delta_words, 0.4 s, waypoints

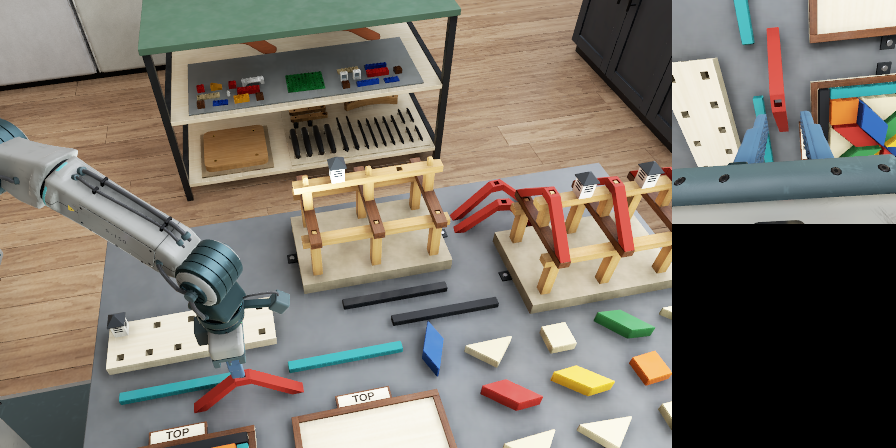R -191 817 477, 0 100 -1, 18 -1 -98, 34. Base. Camera 1816, -3 73 69, 100 4 0

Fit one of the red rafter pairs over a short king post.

R right 1 down 70 away 10 tipaway 0 B500500500
